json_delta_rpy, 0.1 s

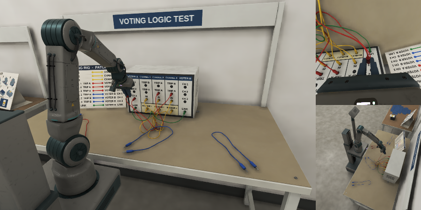R 563 -6 166, 51 0 -86, 2 100 0, 11. Base. Camera -413 -493 544, 88 28 -39, 29 -96 -4

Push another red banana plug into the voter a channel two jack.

{"arm": {"position": {"x": 7.6, "y": 0.6, "z": -1.9}, "rotation": {"roll": -0.2, "pitch": -0.2, "yaw": 0.1}, "grip": 0.00}}
